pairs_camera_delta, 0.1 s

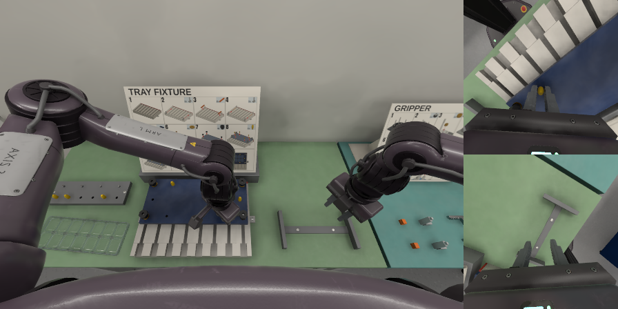R 300 160 549, 0 59 81, 52 70 -50, 38. L -32 193 609, 0 59 81, -71 -57 42, 15. Base. Head 0 54. Camera 675, 0 -58 -81

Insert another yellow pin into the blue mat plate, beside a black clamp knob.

R: position x=+0 y=+0 z=+0 | L: position x=+0 y=+0 z=+0 grip=+11
